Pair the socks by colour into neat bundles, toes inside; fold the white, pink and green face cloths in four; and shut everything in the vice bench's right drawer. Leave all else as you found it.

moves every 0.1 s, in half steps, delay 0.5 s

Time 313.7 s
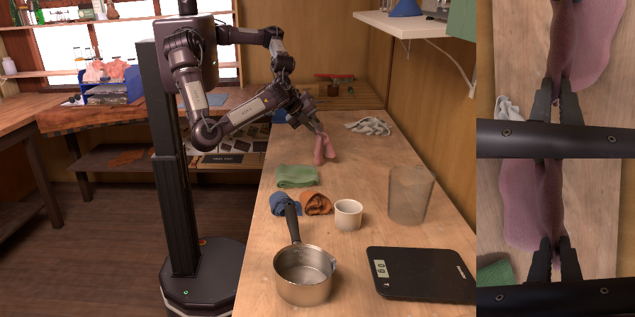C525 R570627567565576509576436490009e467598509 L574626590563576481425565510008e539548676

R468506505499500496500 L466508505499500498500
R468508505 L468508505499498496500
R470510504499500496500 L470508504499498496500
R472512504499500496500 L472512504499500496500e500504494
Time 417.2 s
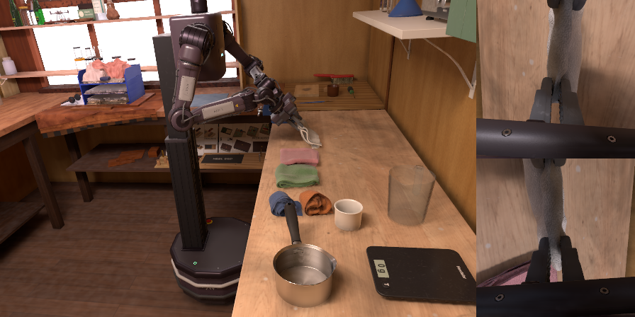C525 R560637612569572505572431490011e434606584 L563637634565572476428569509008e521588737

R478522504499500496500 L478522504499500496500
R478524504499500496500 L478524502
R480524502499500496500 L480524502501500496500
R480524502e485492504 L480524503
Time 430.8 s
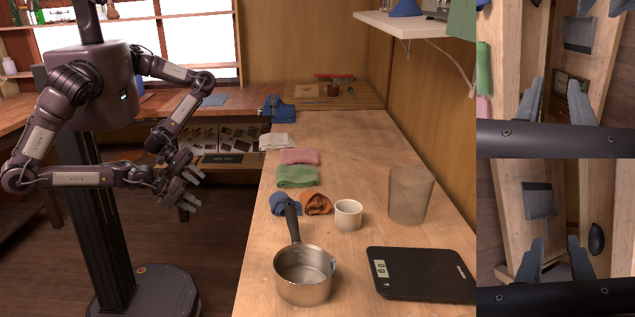C525 R452671516576565504565425491027e331612481 L455654539572565474435575509027e460583617

R498524501e502524499 Le501518508
R498516501e501520502 L498500501e500514506
R498510501e501514502 Le501510504
R498506501
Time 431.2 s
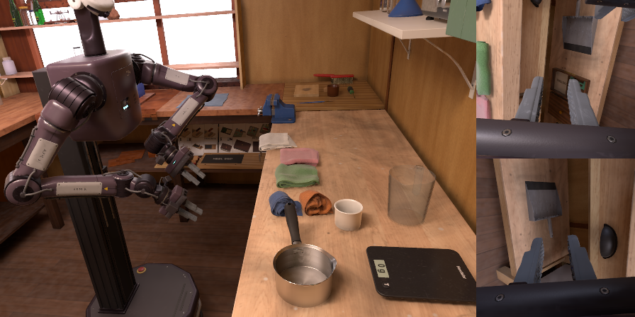C525 R452679516576565504565424491027e331620481 L455654539572565474435575509027e461588619

hold
hold
hold
R504500492499500496505
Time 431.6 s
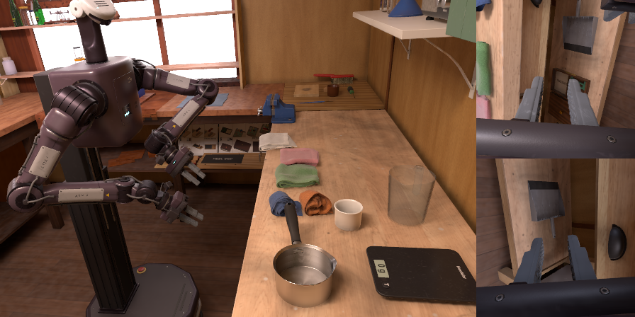C525 R452684516576565504565425491027e331624481 L456654539572565474435575509027e462591620

R512502481498502490516
R526506465496504482500
R537508450493504475526
R548508444494504472500
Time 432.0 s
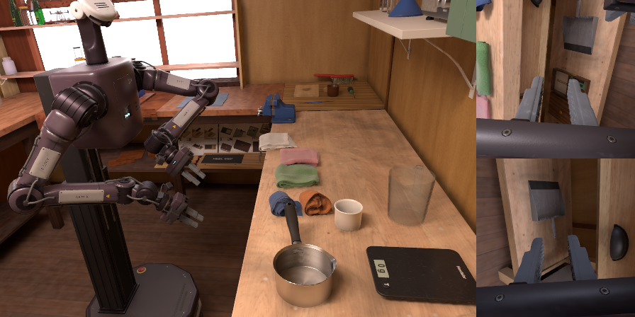C525 R452684516576565504565425491027e331624481 L456654539572565475435575509027e462591620

R551510447494506472523
R556508454492506473500
R560506459492506473504
R564504466494508472500
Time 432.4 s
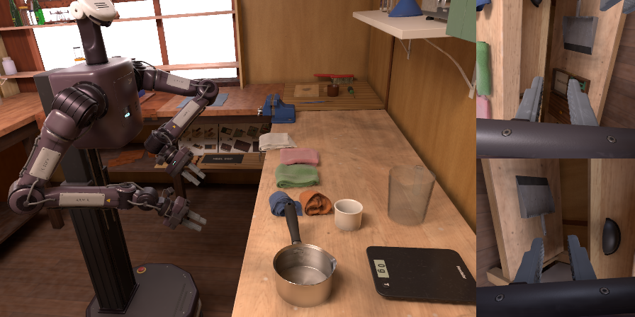C525 R458686508584555500555417492038e333625479 L456654539572565475435575509027e462591620

R566504472495508474504
R568504475494506477500
R569504479494506479500
R570502483497506480500
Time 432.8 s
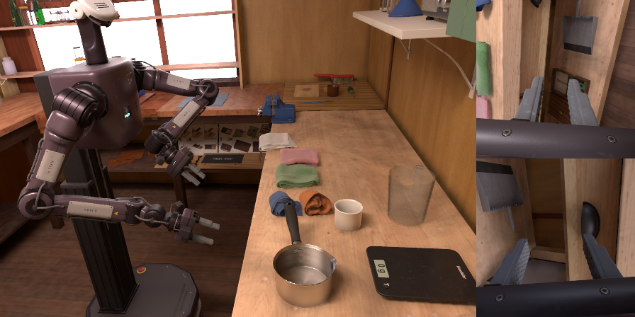C525 R471688497593536494536407495065e341630479 L456654539572565475435575509027e462591620

R567500484498506482500
R550500490498504488500
R528500496497502492500
R510498498
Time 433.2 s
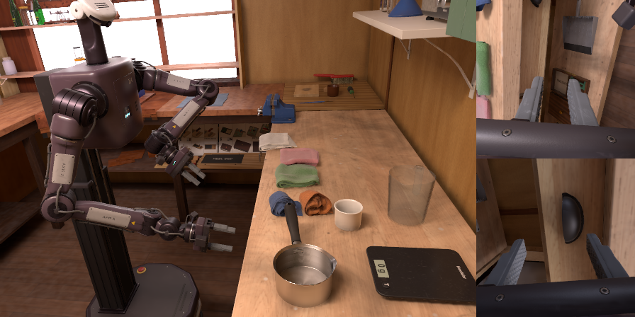C525 R486689491598518488517402498069e355637485 L456654539572565475435575509027e462591619

hold
R498498501
hold
hold
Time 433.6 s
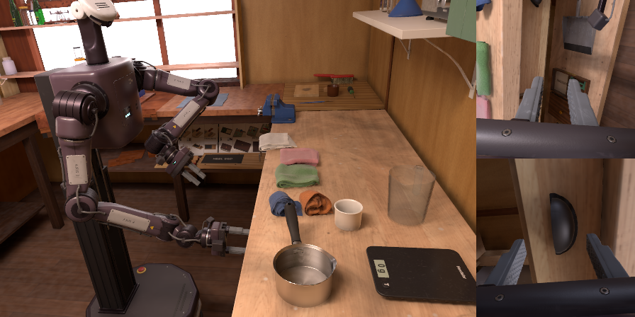C525 R498689489599507485507400499069e367640489 L456654539572565475435575509027e462591619

R504498499
R511498496499502498494
R523496494500502494500
R533494492499502492489
R536494489499502492500
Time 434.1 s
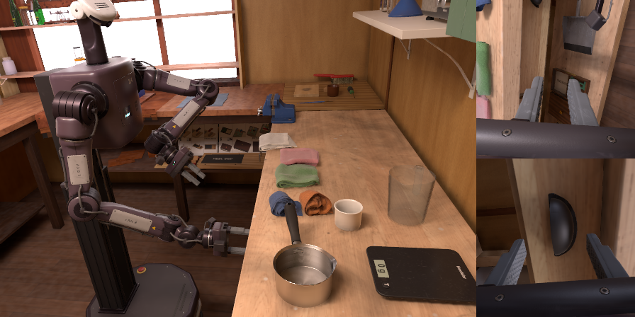C525 R498689489599507485507400499069e368641489 L456654539572565475435575509027e462591619

R533494490499502492487
R523496494
R514496497499500496500
R506496500
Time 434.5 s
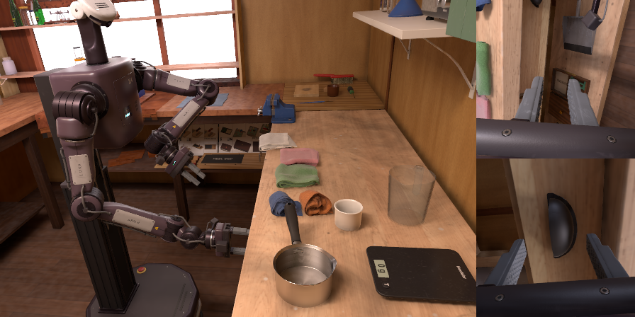C525 R501689488599505484505400499069e371641490 L456654539572565475435575509027e462591619

hold
hold
hold
hold
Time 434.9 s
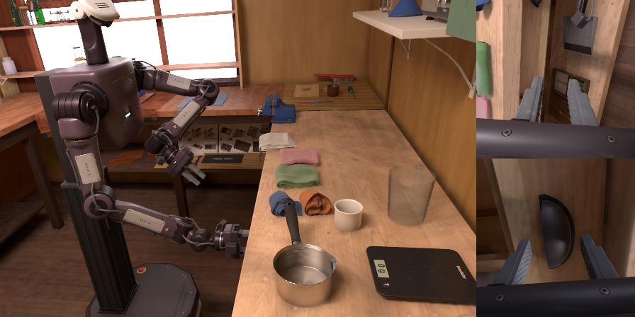C525 R509688486598499482499400500056e380641492 L456654539572565475435575509027e462591619

R502498499
R504498501
R506498500
R506498500
R506498500
R506498500
